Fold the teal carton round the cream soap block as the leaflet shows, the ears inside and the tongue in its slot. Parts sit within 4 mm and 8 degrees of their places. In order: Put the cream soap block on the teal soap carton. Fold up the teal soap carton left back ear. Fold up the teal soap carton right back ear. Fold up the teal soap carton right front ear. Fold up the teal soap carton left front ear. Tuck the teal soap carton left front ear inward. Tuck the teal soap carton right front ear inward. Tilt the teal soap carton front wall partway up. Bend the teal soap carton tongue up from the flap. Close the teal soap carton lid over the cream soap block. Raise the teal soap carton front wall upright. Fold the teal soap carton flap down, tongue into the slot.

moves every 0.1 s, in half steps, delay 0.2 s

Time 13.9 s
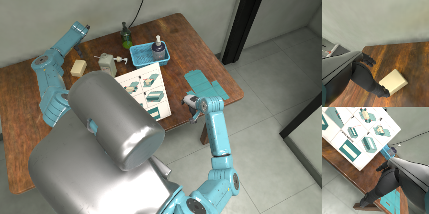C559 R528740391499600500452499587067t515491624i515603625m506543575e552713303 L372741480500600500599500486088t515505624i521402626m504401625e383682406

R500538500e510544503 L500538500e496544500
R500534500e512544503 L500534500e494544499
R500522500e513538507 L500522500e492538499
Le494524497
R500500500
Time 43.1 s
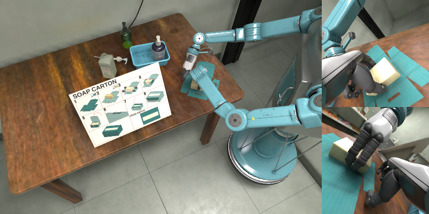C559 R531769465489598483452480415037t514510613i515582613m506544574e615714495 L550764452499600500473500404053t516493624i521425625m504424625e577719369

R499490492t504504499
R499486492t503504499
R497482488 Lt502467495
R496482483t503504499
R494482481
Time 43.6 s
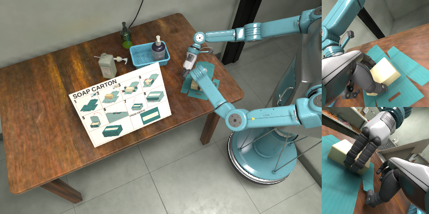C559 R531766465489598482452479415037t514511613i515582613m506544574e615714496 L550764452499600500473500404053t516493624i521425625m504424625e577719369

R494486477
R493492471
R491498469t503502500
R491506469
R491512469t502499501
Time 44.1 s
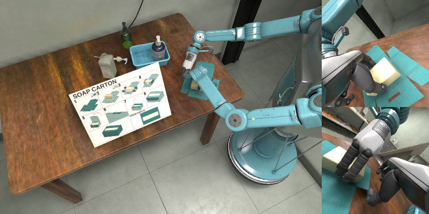C559 R530762460489598482452479415034t515513611i515582613m506544574e614714495 L550764452499600500473500404053t516493624i521425625m504424625e577719369

R491516473
R491522475t500498501
R492526483t499499501
R495526489t498499500
R497518494t498499500
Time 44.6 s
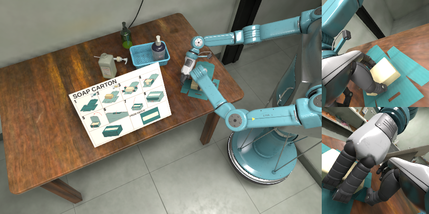C559 R528765453490598482452479415035t518513612i515582613m506544574e612713489 L550764452499600500473500404053t516493624i521425625m504424625e577719369

Rt498499500
L500516498
hold
Rt498500500
R500500504
R504482519 Lt501468495i500516498
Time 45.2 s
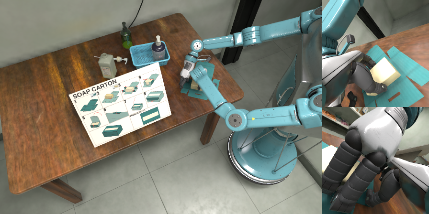C559 R528768451490598482452479415036t516511612i515582613m506544574e610712486 L550764452499600500473500404053t516493624i521425625m504424625e577719369

R508462535t499499501 L500514498
R515456552t500500501e520500556 L500508498
R518462556 L500504498
R512478537t501500500 L500504498
R505492515
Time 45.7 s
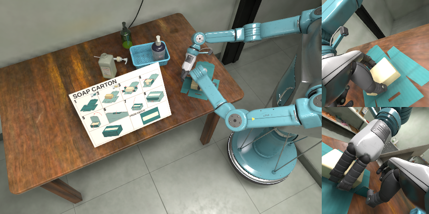C559 R530760459489598482451479415037t514511613i515582613m506544574e613713494 L550764452500600500473500404053t516492624i521424625m504424625e577719369

hold
hold
hold
hold
Lt500482499i500510499m500505499
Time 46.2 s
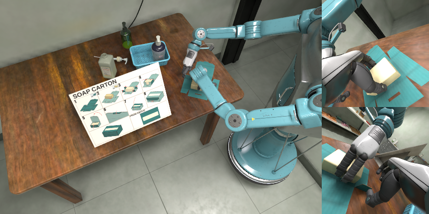C559 R531758463489598482452479415037t515511613i515582613m506544574e615713499 L550764452500600501473500404053t516492624i521424626m504424625e577719369

Lt500498500i500501500m500501500
Lt500501500i500499500m500499500
Lt500501500i500498500m500498500
Lt500501500i500498500m500498500
Lt500502500i500498500m500497500
Lt500506500i500489500m500491500
Lt500509500i500485500m500486500
Lt500509500i500485499m500485500
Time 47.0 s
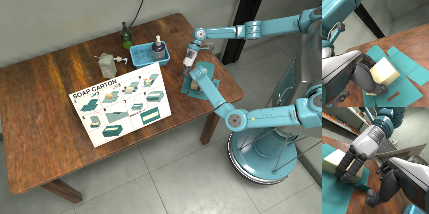C559 R531758463489598482452479415037t515511613i515582613m506544574e615713499 L550764452500600500473500404059t516495624i521421626m504421625e577719369

Lt500504500
Lt499500500
Lm500499500
L502486498502498498500
L503452494508496497500t500499500
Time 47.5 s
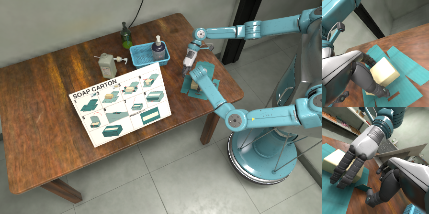C559 R531758463489598482452479415037t515511613i515582613m506544574e615713499 L550764451500600500473500404085t516504624i522404625m504404625e577719369

L508436479512494497500
L523448454512494497500
L535470437513494495500
L540484428515496495500
L542490426515496495500
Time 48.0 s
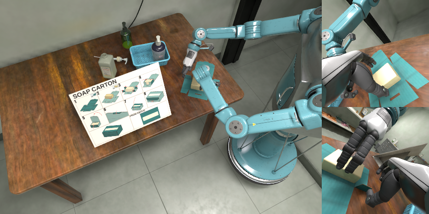C559 R531758463489598482452479415037t515511613i515582613m506544574e615713499 L552754447501600507477507403083t515502624i522404625m504404625e577720360

L542490426513494495500
L535492439511496495500
L519498470
hold
hold
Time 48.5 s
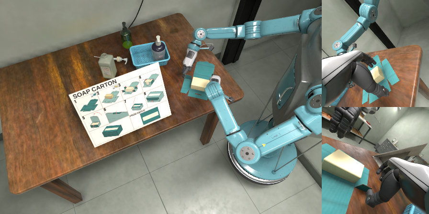C559 R531758462489598482452479415037t515511613i515582613m506544574e615713499 L563750429503598520482520404083t515502624i522404625m504404625e586726336

L498500500
hold
Lt500502500i498498500m500511499
Lt500505500i496494500m500536485
Lt500508499i495493499m501549462
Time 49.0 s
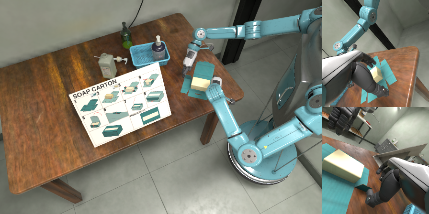C559 R531758463489598482452479415037t515511613i515582613m506544574e615713499 L564750428504598520482521404083t515502624i522404625m504404625e586726335

Lt500508499i495493499m502538454
Lm502518468
hold
Lm500501494
Lm500500495
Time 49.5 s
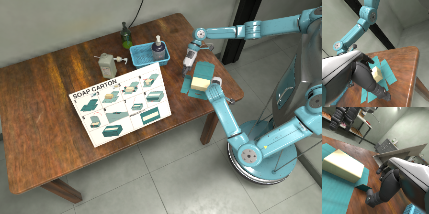C559 R531758463489598482452479415037t515511613i515582613m506544574e615713499 L564750428504598520482521404071t515511623i515395624m506456581e586726335

hold
R512498497500498500500 L502504502t500490502i500511502
R539496494502494498500 L504512504t500484502i500517501
R561496492502492498500 L503520506500498500500t500484499i500517497
R569498495502490498500 L503520508t500489495i500513490
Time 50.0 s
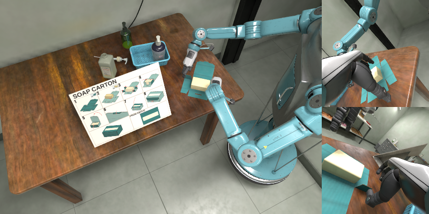C559 R532758462490598482452479415037t515511613i515582613m506544574e616714499 L564750428504598520482521404069t515511623i515396624m506457574e586726335

R567506497502490498500 L503520508t500491489i500505492
R559520498502490498500 L503522508t500497494i500503492
R544526499500492498500 L503522508t500498495
R522520500500494498500 L503520508t500498499i500502500
R504514500 L503520508t500494498i500504500m500500498
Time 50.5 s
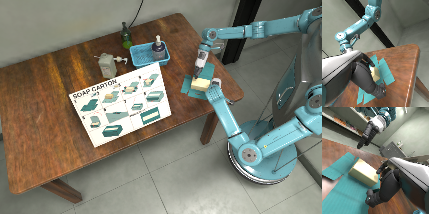C559 R548760462492598484459482411037t515511613i515582613m506544574e628721508 L565756430504598520483521404039t515490616i515417616m506457574e588728336

R498512498 L503522506t500498497i500500499m500500501
R500516500 L503522506t500500497i500499499m500500501
R500522500i499502501 L503520508m500500501
R502522500 L503520510i500499500
R502522502i499502503 L501522508
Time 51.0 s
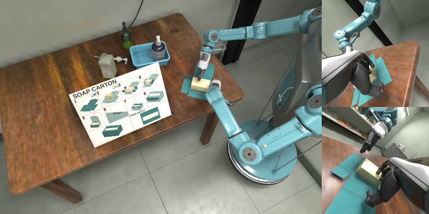C559 R551762461492598483461481410036t515511613i516581612m506544574e630723509 L566761432504598520483521404035t515487613i515419613m506457574e590730338

L499522508
Ri500503504 L499522506
L500520504
Ri499503504 L500516502
Ri499503504 L498512502
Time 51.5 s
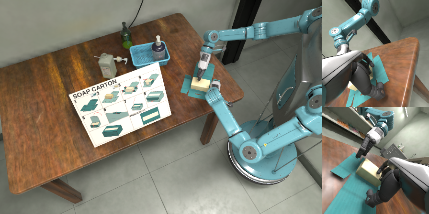C559 R551763461492598482462480410037t515511613i515581612m506544574e630723508 L566767435504598520482521404036t515488612i515418613m506457574e591732340

Ri499504504 L498508502
L500506502
hold
hold
Ri499505504 L500504504
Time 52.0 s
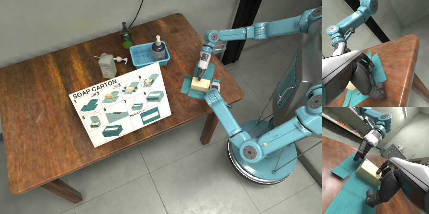C559 R551762461491598481462480410037t515511613i515581613m506544574e630723509 L566769435504598520483521404036t515488612i515418613m506457574e592732341

L501504508
Ri499505503 L501504510
Ri499506503 L501502508t501501501
L501502506
hold
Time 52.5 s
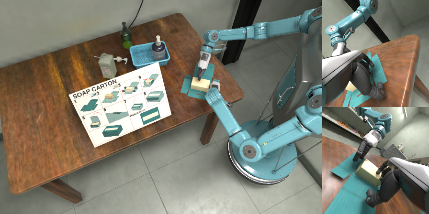C559 R551762461491598481462479410036t515511613i515581614m506544574e630723509 L567769436503598520483520404036t515489612i515418613m506457574e591733342

hold
L500506504t501499500
Ri499506503 L499506506
Ri499507502 Lt500498500
Lt500498500
Lt500497500
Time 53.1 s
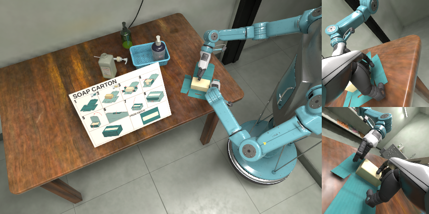C559 R551762462491598481462479410037t515511613i515581614m506544574e630723509 L567769437503598520483520404038t515490613i515418613m506457574e591733342

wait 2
Ri499504503
L499504506t500497500
Lt499496500
Ri499502503 L499502506t499496499
L499500506
L499496508
Ri500501502 L501488508t499496499
Ri501500502 L501482510t499495499
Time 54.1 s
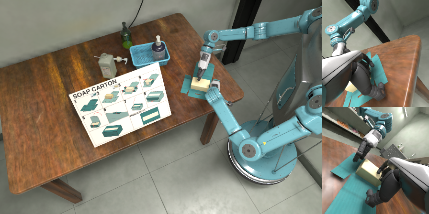C559 R551762461491598481462479410038t515511613i514585614m506544574e630723509 L567769437503598520483520404037t516490613i515418613m506457574e591733342

L501482512
Ri501500502 L501480514
Ri501499502 L502480518t498495499
L504484523
L505490527t499498500
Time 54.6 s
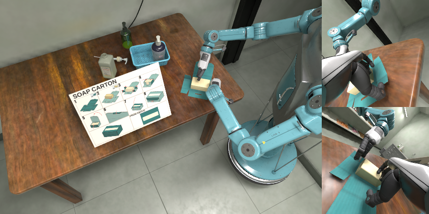C559 R551762461491598481461479410038t515511613i515584613m506544574e630723509 L567765438504598520483520404037t516489613i515418613m506457574e590732343

Ri501498502 L505494527t500502500
L507500529t501503501
Ri501497502 L509508529
L507516529t501502500
L505522525
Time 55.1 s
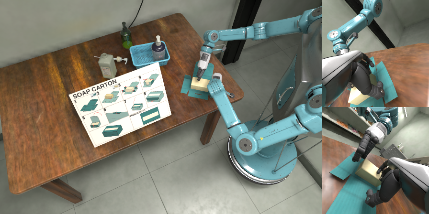C559 R551762461491598481461479410038t515511613i515584613m506544574e630723509 L569762445504598520483521404034t514487612i515418613m506457574e589732349

Ri501497502 L502526516
Ri501496502 L503526512
L501518506
hold
hold
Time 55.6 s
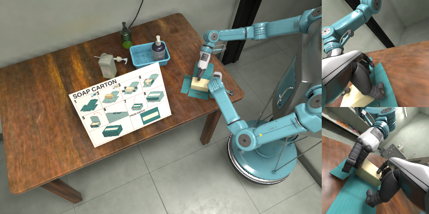C559 R551762461491598481461479410038t515511613i515584613m506544574e630723508 L571768451504598520483521404036t515489612i515418613m506457574e590733354

hold
hold
Ri501496502 L498496498
Ri501495501 L494478483
L486462464
L476466439500496500500
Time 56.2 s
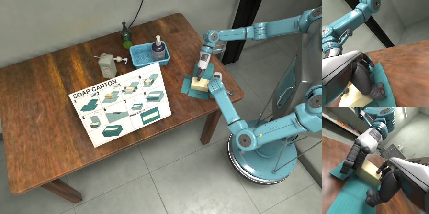C559 R551762461491598481461479410037t515511613i515583613m506544574e630723508 L571768451504598520483521404036t515489612i515418613m506457574e590734354

L466480422500490500500
L454494419500488500500
L443500428500486498500
L426504456498486498500
L409506486498488500500
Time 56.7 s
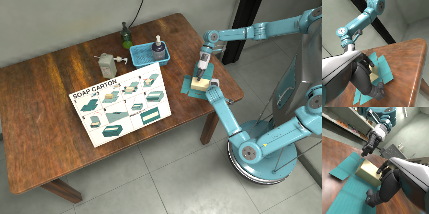C559 R551762461491598481461479410037t515511613i515583613m506544574e630723508 L562761432502598521489521403036t515489612i515418613m506457574e590731339

L402506512500488500500
L405506526500486500500
Ri501495502 L411510539500486502500
L416516550500486502500
L431524563500486502500
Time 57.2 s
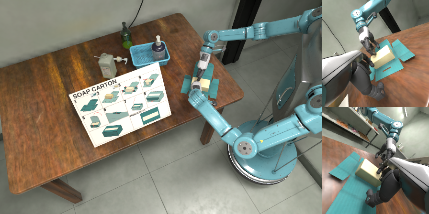C559 R551762461491598482461480410037t515511613i515583613m506544574e630723508 L538762432500598521502521402036t515489612i515418613m506457574e584726344

L451528569500486502500
L475524550
L492518523
L497512508
L500510504
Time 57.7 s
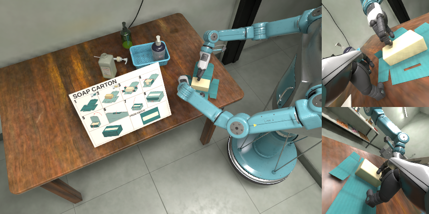C559 R551762461491598481461479410037t515511613i515583613m506544574e630723508 L525768445498598521511521403036t515489612i515418613m506457574e578721364

Ri502495502
L500506502
hold
Lt500500501
Ri501495501 L500504502
L501504506
L501504510
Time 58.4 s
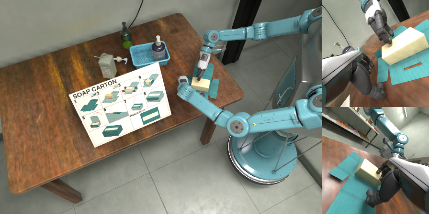C559 R551762461491598481461479410037t515511613i515583614m506544574e630723508 L525769446497598521511521403036t515489612i515418613m506457574e579721365

L503504512500500498500
L503504510
hold
L501504506
hold
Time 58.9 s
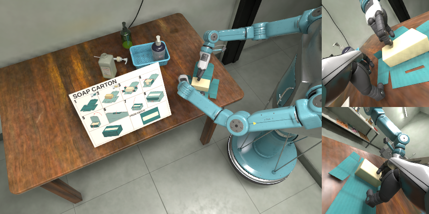C559 R551762461491598482461480410037t515511613i515582613m506544574e630723508 L525769447497598520511520403038t514490613i515418613m506457574e578721366

hold
L504504504t502498500
L505504507t502497500
Ri501496502
L503502506t503497499
L503500506t504497499
L503496506
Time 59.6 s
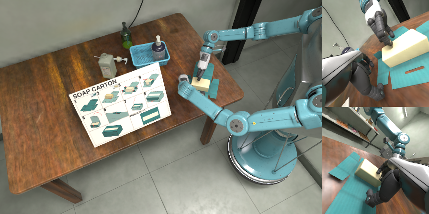C559 R551762461491598482461480410037t515511613i515582613m506544574e630723508 L525769447497598520511520403038t513490613i515418613m506457574e578721366

L503490508t505497499
Ri501497502 L503486508t505497499
L505482513
Ri501498502 L506482515
L504482517t501499500
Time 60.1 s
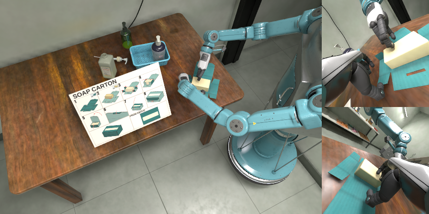C559 R551762461491598481461480410036t515511613i515581613m506544574e630723508 L526766448497598520511520403037t515489613i515418613m506457574e578721366

R504524502 L502484518t498501500
L504488523t497502500
L505494527
Ri500498502 L507502531
L507510531
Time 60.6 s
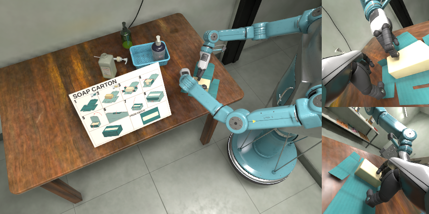C559 R551762461491598481461480410037t515511613i516582613m506544574e630723508 L527762453498598521511521403036t516488612i515418613m506457574e578719368

Ri500499502 L505516529
L504522523
L504526519
L503528512
L499518506
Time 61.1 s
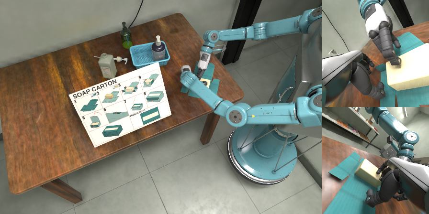C559 R551762461491598481461480410037t515511613i515582613m506544574e630723508 L529766460498598521511521403036t515489612i515418613m506457574e579718375

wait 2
Ri500500502
hold
L498498498
L494480483
L489462467
L483468454e485498450
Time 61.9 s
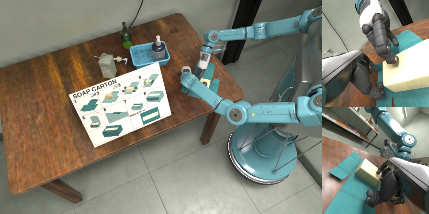C559 R551762461491598481461480410037t515511613i515582613m506544574e630723508 L529768461498598521511521403036t515489612i515418613m506457574e579719376

L481486452
Ri501500503 L487496468
hold
L498502500
hold
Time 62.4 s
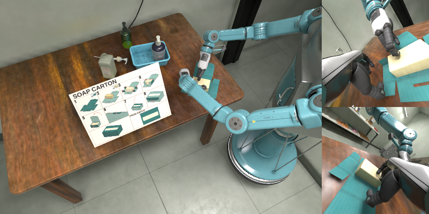C559 R551762461491598481461480410037t515511613i515582613m506544574e630723508 L526762451497598521511521403036t515489612i515418613m506457574e577719367

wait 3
L496504502
hold
hold
Ri500500503
Ri500500502
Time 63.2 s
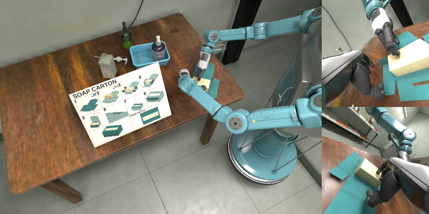C559 R551762461491598481461479410037t515511613i515582613m506544574e630723508 L526762451498598521511521403036t515489612i515418613m506457574e577719367

L506496479496504502500
L519488438490508501500
L539486420486512501500
Ri500500502 L564488430484514500500
L584494448484516500500
L595498460484516500500
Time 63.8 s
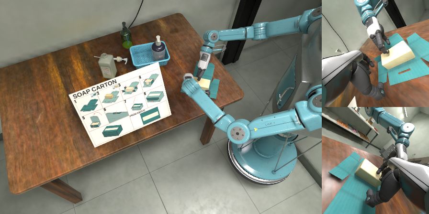C559 R551762461491598481461480410037t515511613i515582613m506544574e630723508 L532759439497599514505514401036t515489612i515418613m506457574e577720357

L597500474482514498500
L600502488482514498500
Ri500501503 L593506514482516500500
L582510547484516500500
L567512575484514500500
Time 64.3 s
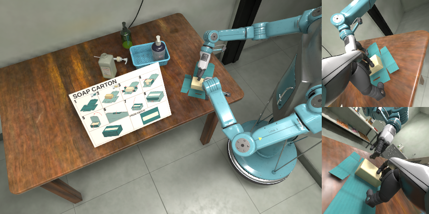C559 R551762461491598481461479410037t515511613i515582613m506544574e630723508 L558759432497600498491498400036t515489612i515418613m506457574e581724344

L551514590484514500500
L537526590484514500500
L524544581484514500500
L512542556488512501500
L503522524
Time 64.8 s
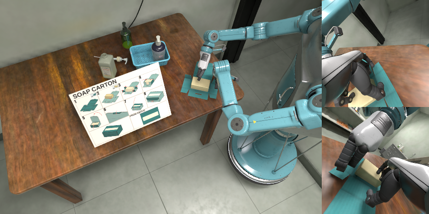C559 R551762461491598481462480410037t515511613i515583613m506544574e630723508 L573764452495599484478483404036t515489612i515418613m506457574e581724366

Ri500500502
hold
L498500502
hold
L498504500
L496512498
L494514495
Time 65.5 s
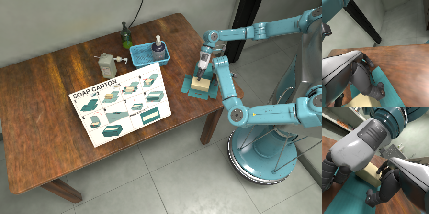C559 R551762461491598481462479410037t515511613i515582613m506544574e630723508 L574768457494598480474479406036t515489612i515418613m506457574e582723375

L495508493
L495504491
L495504489
L495502491
L497500494
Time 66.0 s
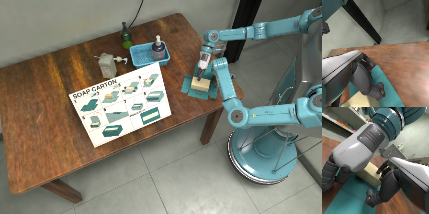C559 R551762461491598481462479410037t515511613i515582613m506544574e630723508 L573769456494598481474480405036t515489612i515418613m506457574e582723374

L496496496
L496492496
L495488493
L495488487
L494488483i500501500
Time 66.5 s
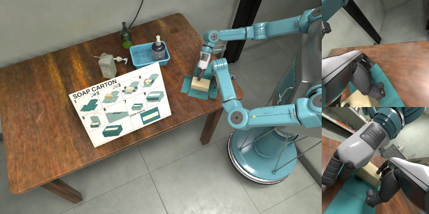C559 R551762461491598481462479410037t515511613i515582613m506544574e630723508 L573768454494598480474480406037t515489612i515417613m506457574e582723373

L492490479
L490490477
L491488475
L491490475i500502500
L491496473
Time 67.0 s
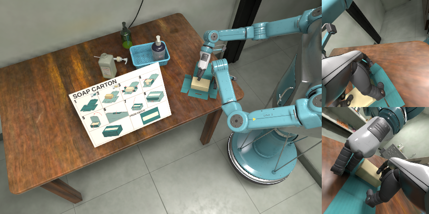C559 R551762461491598481462479410037t515511613i515582613m506544574e630723508 L571765449494598480474480405037t515489612i515417613m506457574e580723368

L491504475
L490514477i501501500
L492522481
L494528483
L497524490
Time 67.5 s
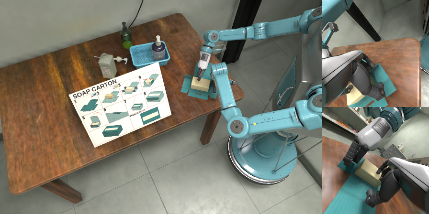C559 R551762461491598481462479410037t515511613i515582613m506544574e630723508 L569764442494598480474479406036t515489612i515418613m506457574e580723362

hold
Ri501500503
Li499499500
hold
Li499499501
L499492508
L503470524i500498501
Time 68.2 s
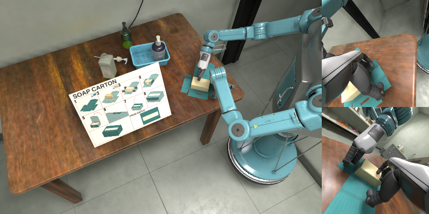C559 R551762461491598481461479410037t515511613i515582614m506544574e630723508 L569768440494598481474480405036t515489612i515419613m506457574e581725360

Ri500500502 L505454529i500499500
L503452514
L495470489506498499500
L487498468521496494500
L482518458533494491500
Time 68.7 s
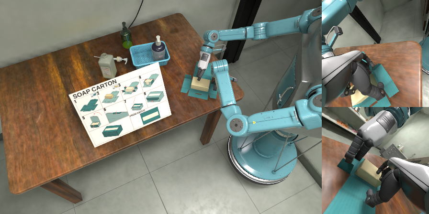C559 R551762461491598481461479410037t515511613i515583613m506544574e630723508 L570759443494598482475481405036t515489612i515417614m506457574e579722362

L482526456537492490500
L486532464537492490500
L490540477535492490500
L493534487527494493500
L496518496514498497500
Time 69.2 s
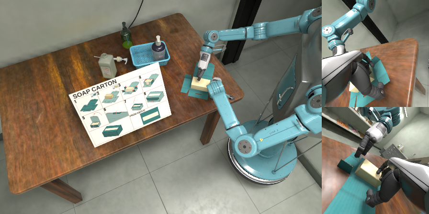C559 R551762461491598481461479410037t515511613i515582613m506544574e630723508 L567764435502599511480511403036t515489612i515417614m506457574e586728344

L498506500
hold
Ri500500502
L500506502
L500512504
L501514506
